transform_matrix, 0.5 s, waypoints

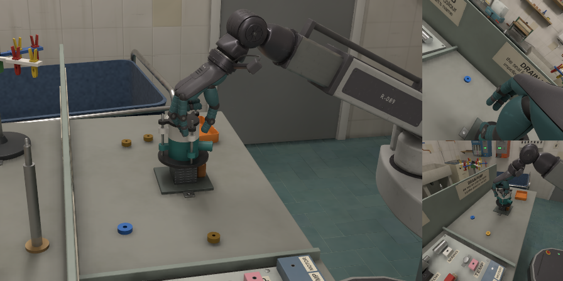R 655 186 172, 0 1 -100, 97 24 0, 30, tips 15 25 122, 24 70 123, 6 70 123, -8 32 78, -18 32 71. Base. Camera 734 1309 667, -9 -90 -42, -100 8 4
matrix: -0.245 0.970 -0.003 0.655 0.970 0.245 0.010 0.186 0.011 -0.001 -1.000 0.172; gripper: 0.030; thumb: 0.015 0.025 0.122; index: 0.024 0.070 0.123; middle: 0.006 0.070 0.123; ring: -0.008 0.032 0.078; little: -0.018 0.032 0.071
base: 0.000 0.000 0.000

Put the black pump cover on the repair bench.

matrix: -0.192 0.981 0.003 0.673 0.981 0.192 0.007 0.105 0.007 0.004 -1.000 0.202; index: 0.024 0.069 0.123; middle: 0.006 0.069 0.123; ring: -0.008 0.031 0.078; little: -0.018 0.033 0.071
